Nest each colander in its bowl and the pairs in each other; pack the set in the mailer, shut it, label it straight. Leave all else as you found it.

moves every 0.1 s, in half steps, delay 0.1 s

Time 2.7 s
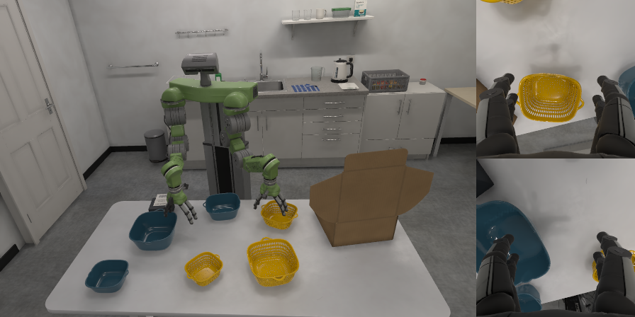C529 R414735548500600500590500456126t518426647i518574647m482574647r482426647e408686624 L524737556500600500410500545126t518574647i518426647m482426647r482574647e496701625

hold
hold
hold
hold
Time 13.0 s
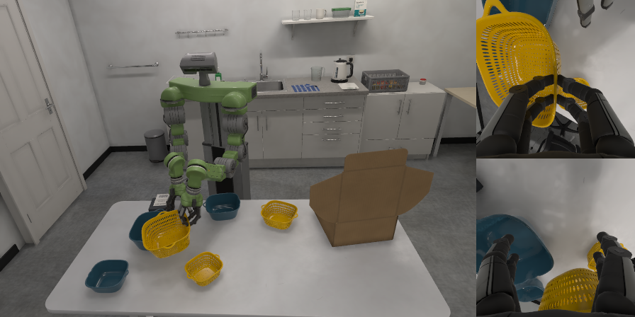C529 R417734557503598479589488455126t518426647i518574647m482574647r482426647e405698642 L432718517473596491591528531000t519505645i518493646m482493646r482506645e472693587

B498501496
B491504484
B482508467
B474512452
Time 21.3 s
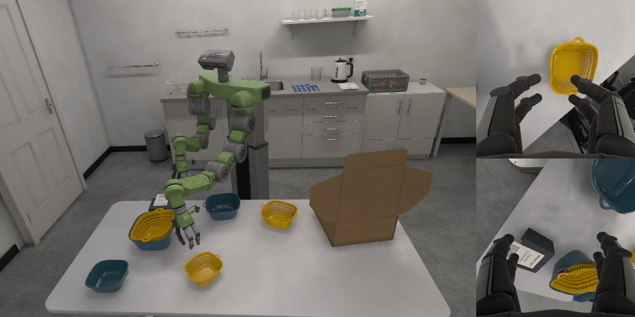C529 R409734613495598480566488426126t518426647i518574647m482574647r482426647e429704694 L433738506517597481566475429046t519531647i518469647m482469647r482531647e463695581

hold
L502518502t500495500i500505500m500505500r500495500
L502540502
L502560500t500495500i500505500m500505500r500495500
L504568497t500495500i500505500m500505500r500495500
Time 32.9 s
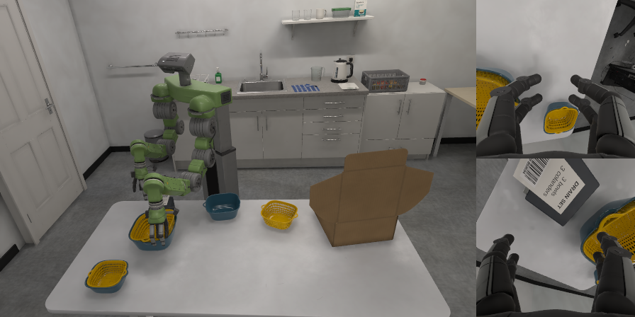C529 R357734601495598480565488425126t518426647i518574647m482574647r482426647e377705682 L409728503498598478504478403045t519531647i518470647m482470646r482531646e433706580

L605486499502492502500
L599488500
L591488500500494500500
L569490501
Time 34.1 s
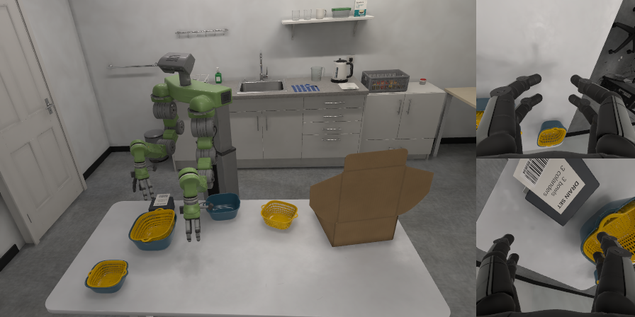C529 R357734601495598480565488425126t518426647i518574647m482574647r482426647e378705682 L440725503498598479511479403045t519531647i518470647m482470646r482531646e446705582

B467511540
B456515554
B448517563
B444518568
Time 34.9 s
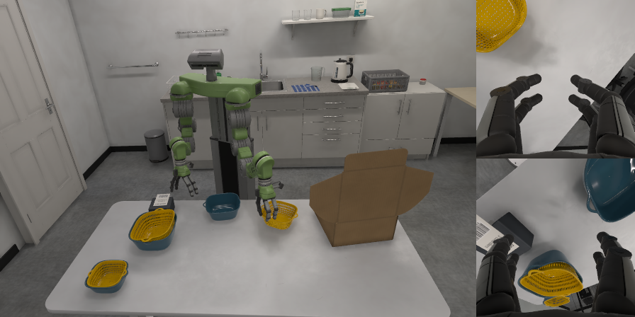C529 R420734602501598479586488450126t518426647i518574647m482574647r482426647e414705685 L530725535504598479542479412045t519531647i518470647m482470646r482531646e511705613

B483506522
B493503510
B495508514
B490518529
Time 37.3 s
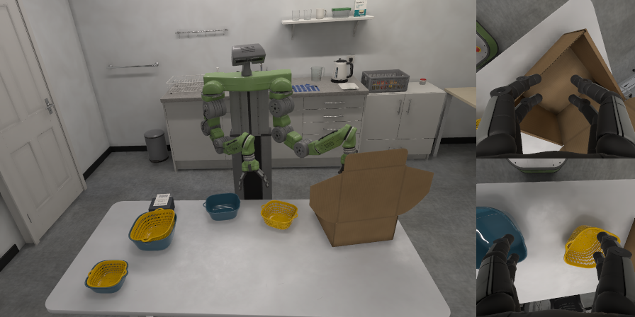C529 R507734605510598482599488492126t518426647i518574647m482574647r482426647e466705677 L635725593513598484576479438045t519531647i518470647m482470646r482531646e584705652

R555504489499458516500i500489500m500489500r500511500
R570504485499448520500t500509499i500489499m500489499r500511499
R580506483498440523500t500506500i500489500m500489500r500511500
R582506483498436525500t500506500i500489500m500489500r500511500 L498498502
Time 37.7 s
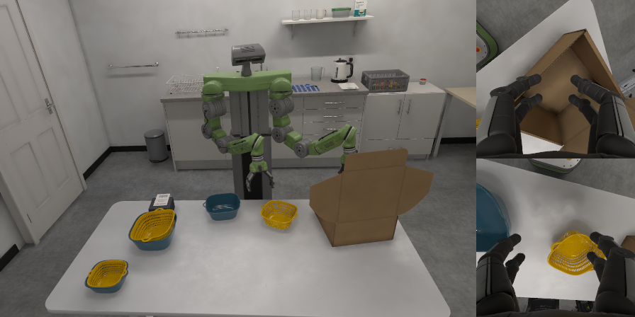C529 R521735602502599484597502526104t518440647i518559647m482559647r482441647e476699668 L635725593513598484576479438045t519531647i518470647m482470646r482531646e584705652

R584504483498436525500t500506500i500488500m500488500r500512500
R584504483498436523500t500507500i500489500m500489500r500511500
R580504483497440521500t500507500i500489500m500489500r500511500
R571504487497446519500t500508500i500488500m500488500r500512500
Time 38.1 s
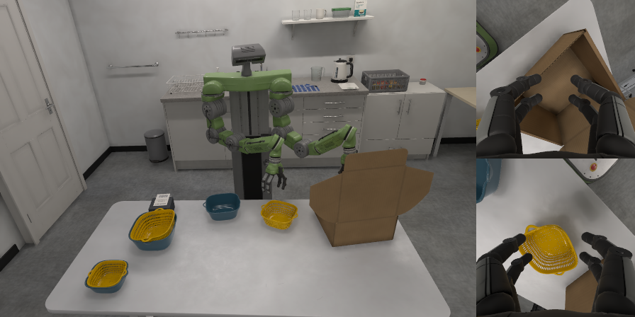C529 R537736598493598482576517563085t518446647i518547647m482547647r482453647e488694662 L635725593513598484576479438045t519531647i518470647m482470646r482531646e584705652

R553502490498458514500t500508500i500488500m500488500r500512500
R535502492497472509500t500509500i500490500m500490500r500510500
R518500497499484504500t500509500i500495500m500495500r500505500
Rt500510500i500496500m500496500r500504500
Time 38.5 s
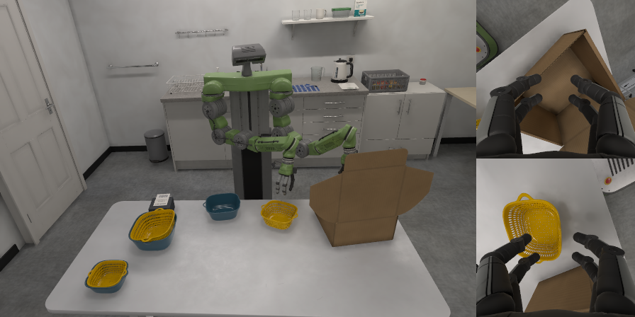C529 R549737595487597478549526583060t518458647i518533647m482533647r482467647e499688658 L635725593513598484576479438045t519531647i518470647m482470646r482531646e584705652

Rt500503500i500494499m500494499r500506499
Rt500514497i500477493m500477493r500523493
R498502502t500504500i500497500m500497500r500503500
R498516500t500505500i500497501m500497501r500503501
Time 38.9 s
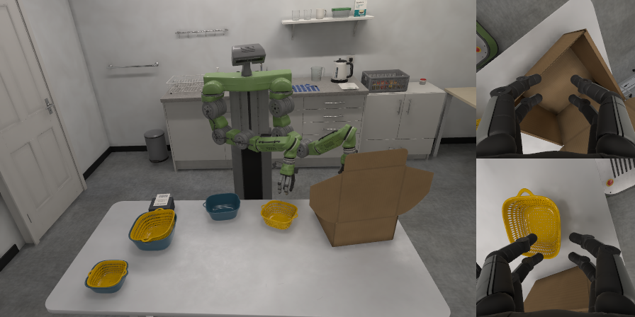C529 R550737595487597478548526584044t518465646i518526646m482526646r482474645e499688658 L635725593513598484576479438045t519531647i518470647m482470646r482531646e584705652

R496534501498500498500t500502501i500501503m500501503r500499503
R496548499t500504500
R495556497t500504500i500496500m500496500r500504500
R493554495t500504500i500495500m500495500r500505500e496520499
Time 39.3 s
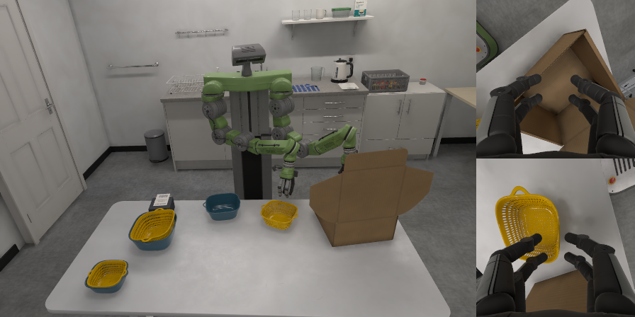C529 R549746595487597477548526584032t518473646i518521646m482521646r482479646e498694658 L635725593513598484576479438045t519531647i518470647m482470646r482531646e584705652

R493548495500498498500t500504500i500495500m500495500r500505500e496514499
R493538495t500504500
R495528495t500504500i500495500m500495500r500505500
R496516499t500504500i500495500m500495500r500505500
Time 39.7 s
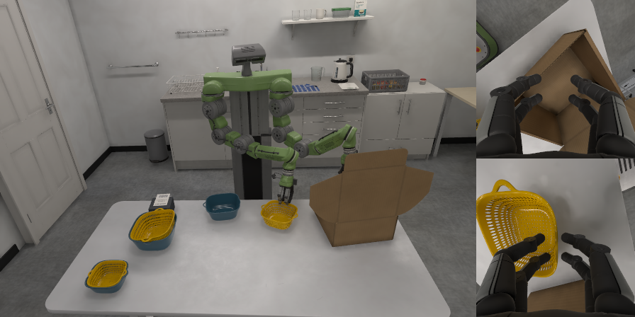C529 R548755593488597477548526584023t518477646i518516646m482516646r482484646e497696658 L635725593513598484576479438045t519531647i518470647m482470646r482531646e584705652

Rt500504500i500495500m500495500r500505500
Rt500504500i500495500m500495500r500505500
Rt500504500i500495500m500495500r500505500
Rt500504500i500495500m500495500r500505500
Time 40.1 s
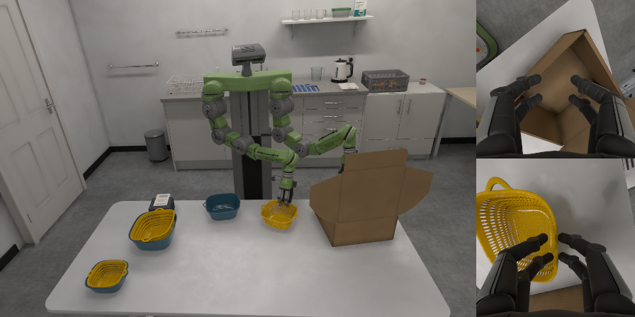C529 R548757593488597477548526584013t518482646i518511647m482511647r482489647e497697658 L635725593513598484576479438045t519531647i518470647m482470646r482531646e584705652

Rt500504500i500495500m500495500r500505500
Rt500504500i500496500m500496500r500501500
Rt500504501i500499500m500500499
Rt500504500m500500499r500500499
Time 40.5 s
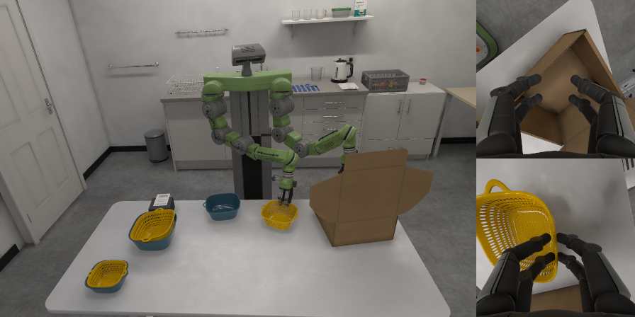C529 R548757593488597477548526584004t518486646i518507647m482507647r482492647e497697658 L635725593513598484576479438045t519531647i518470647m482470646r482531646e584705652

Rt500505500
Rt500506500
Rt500503499i500494498m500495498r500506498
R498494502t500510495i500481491m500483492r500517492
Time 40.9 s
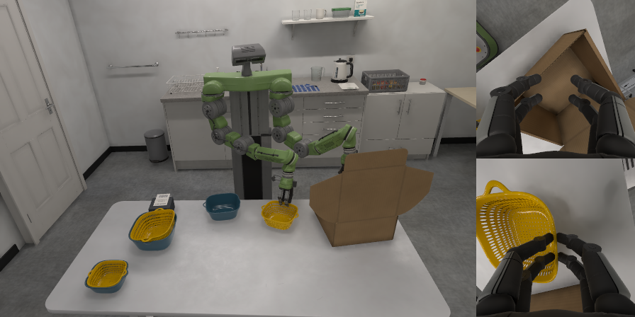C529 R548757593488597477548526584000t518491647i518507647m482508647r482491647e497697658 L635725593513598484576479438045t519531647i518470647m482470646r482531646e584705652

R498478502t500516490i500471482m500472484r500527485
R498456502t500520488i500469480m500470481r500529482
R498434500i500471481m500472482
R498416502i500472482m500473483
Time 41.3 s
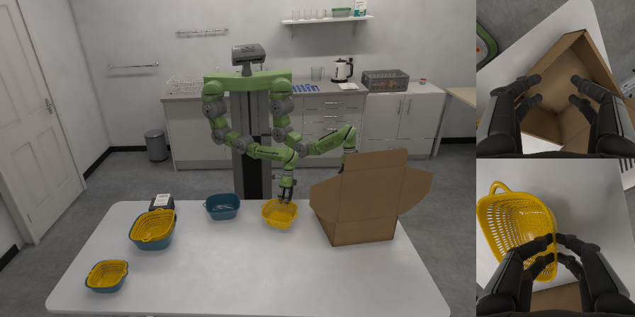C529 R548753593488597477548526584000t518492646i518504646m482505646r482493646e497695658 L635725593513598484576479438045t519531647i518470647m482470646r482531646e584705652

R496402501t500519489
R492396501500498502500
R483408497500486502500
R475428494500472500500
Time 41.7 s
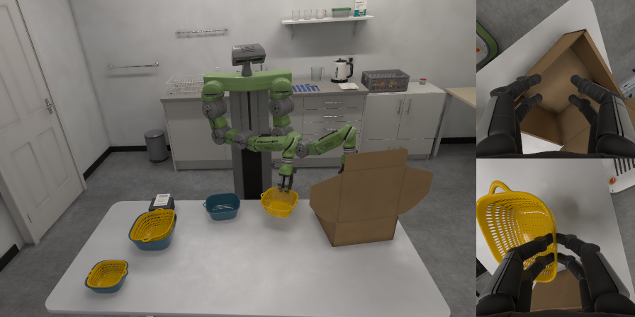C529 R548733593489597477547526584000t518492646i518504646m482505646r482493646e497686657 L635725593513598484576479438045t519531647i518470647m482470646r482531646e584705652

R466456491500460500500
R462476488500450502500
R461490486500448502500
R463496486500452500500
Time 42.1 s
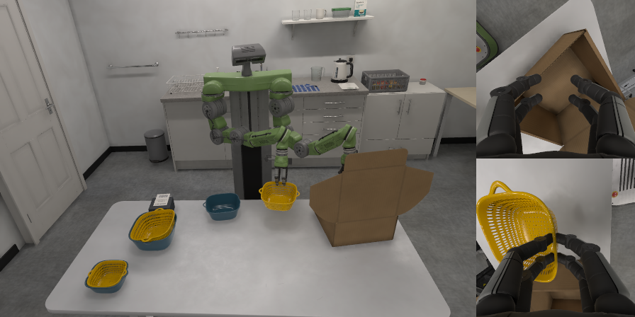C529 R542723590495597475522526594000t518492646i518504646m482505645r482493646e491683658 L635725593513598484576479438045t519531647i518470647m482470646r482531646e584705652

R470500489500462500500
R479500493498474500500
R488498498498488500500
hold
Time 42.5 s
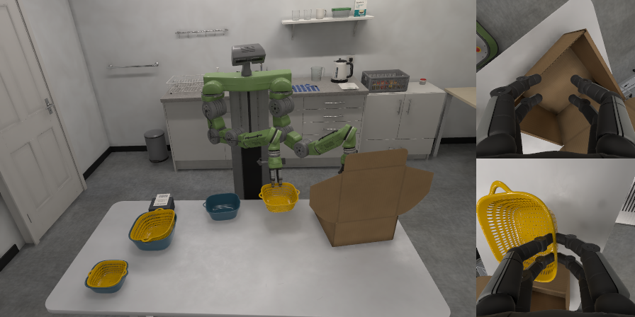C529 R536722587503597474494526596000t518492646i518504646m482505645r482493646e486684659 L635725593513598484576479438045t519531647i518470647m482470646r482531646e584705652

R498498502500500500500
hold
hold
B498494500
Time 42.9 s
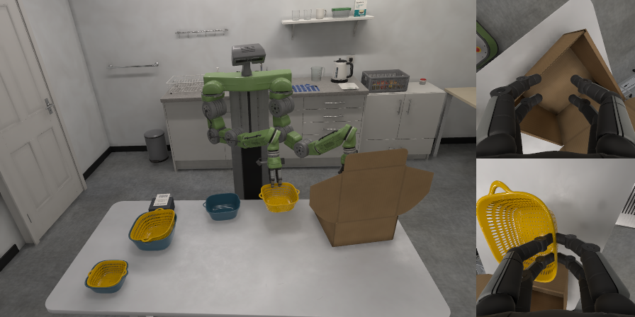C529 R535722587503597475492526596000t518492646i518504646m482505645r482493646e485684659 L635725593513598484576479438045t519531647i518470647m482470646r482531646e584705652

B495485500
B491474500
B488463500
B485454500
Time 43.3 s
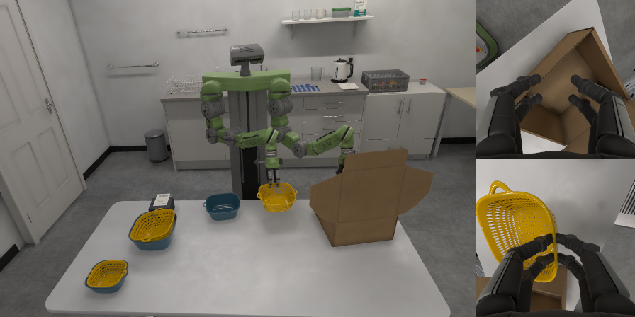C529 R531723589502597475492525596000t518492646i518504646m482505645r482493646e479685662 L631726595513598484576480438045t519531647i518470647m482470646r482531646e578705655

B482447500
B480442499
B479438500
B479437500
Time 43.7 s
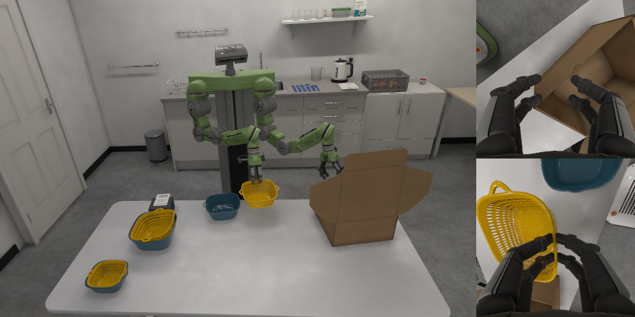C529 R508722599503597475492526596000t518492646i518504646m482505645r482493646e458685671 L608725604513598484576479438045t519531647i518470647m482470646r482531646e556705664

B480438500
R498498502 B480441499
B481445500
B484452500
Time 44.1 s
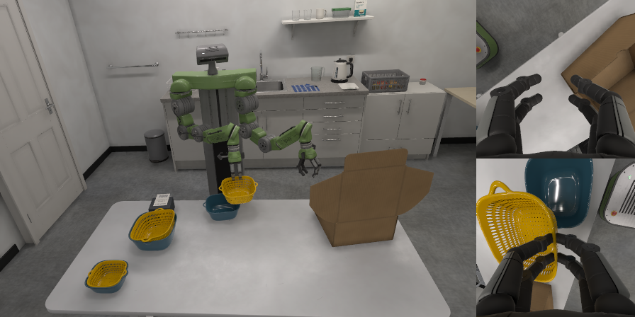C529 R482722610503597474492526596000t518492646i518504646m482505645r482493646e432684682 L582725615513598484576479438045t519531647i518470647m482470646r482531646e531705675

B487459500
B489468499
B493479500
B497490500
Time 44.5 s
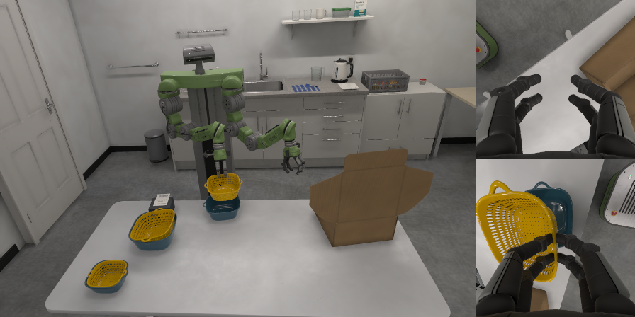C529 R462722618503597474493526596000t518492646i518504646m482505645r482493646e413684690 L562725623513598484576479438045t519531647i518470647m482470646r482531646e511705683

hold
hold
hold
hold
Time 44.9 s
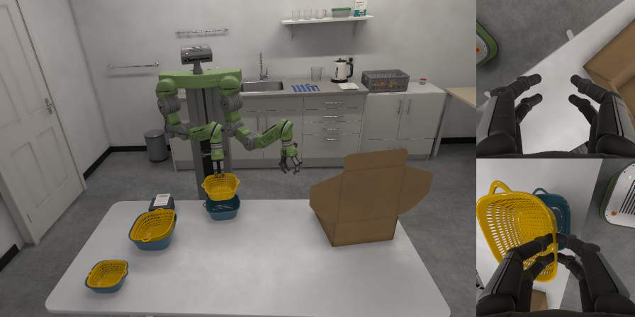C529 R462722618503597475492526596000t518492646i518504646m482505645r482493646e412684690 L562725623513598484576479438045t519531647i518470647m482470646r482531646e511705683

hold
hold
hold
Ri500472483m500474484r500529481
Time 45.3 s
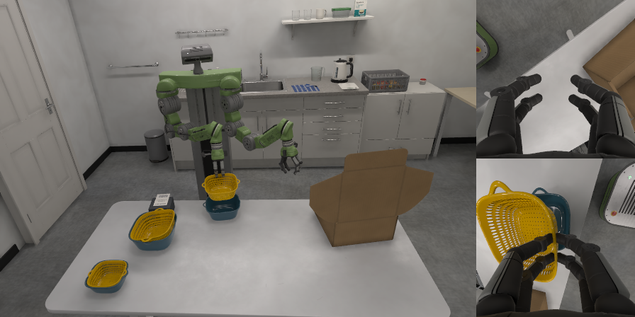C529 R462722619503597474493526596000t518492646i518504646m482505645r482493646e412685691 L562725624513598484576479438045t519531647i518470647m482470646r482531646e510705683

hold
hold
R492512503500498498500
R486534502499494494500
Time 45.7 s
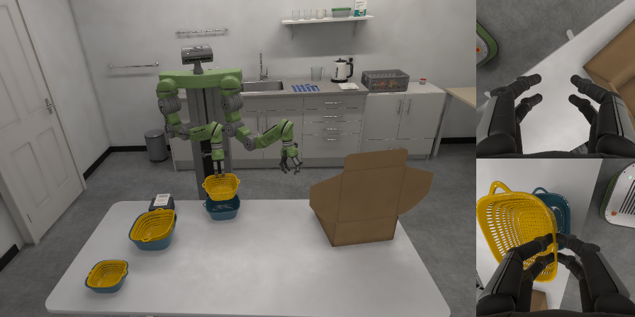C529 R462722618503597475492526596000t518492646i518504646m482505646r482493646e412684691 L562725623513598484576479438045t519531647i518470647m482470646r482531646e510705683

R482558501499494492500
R484574503501494494500
R490578502501496496500
R496576503
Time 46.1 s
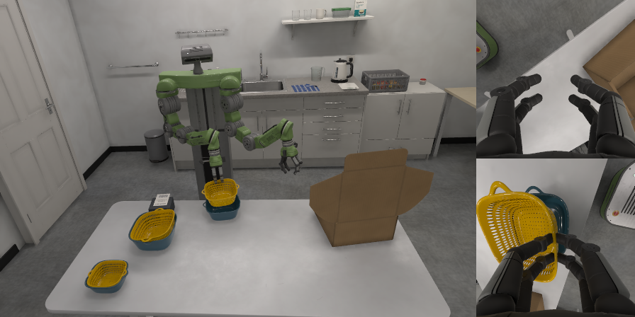C529 R459734618508597475490525596000t518492646i518504646m482505646r482493646e408692693 L562725624513598484576479438045t519531647i518470647m482470646r482531646e510705683

R498558502
R498540502e496532503 Le502498498
R498528502
R496524503
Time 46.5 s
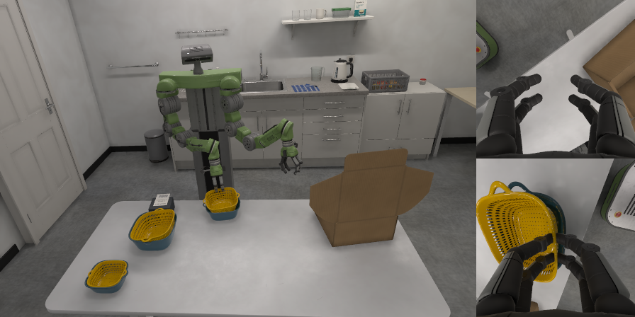C529 R459748618509597476489525596000t518492646i518504646m482505646r482493646e407701694 L562725624513598484576479438045t519531647i518470647m482470646r482531646e510705683

R498514502
R498506502
hold
hold
